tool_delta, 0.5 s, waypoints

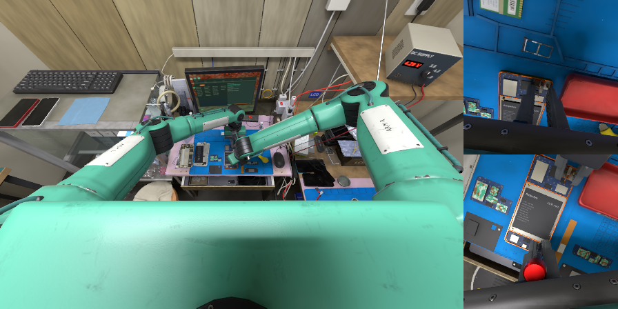R 22 710 367, -15 96 22, 84 1 54, 6. L 17 740 484, 1 98 -20, 100 0 5, 16. Base. Head 0 60. Camera 765, 0 87 49, 100 0 0

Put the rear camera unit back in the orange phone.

R499500503500499500494 L500500500500500500484 B500500500
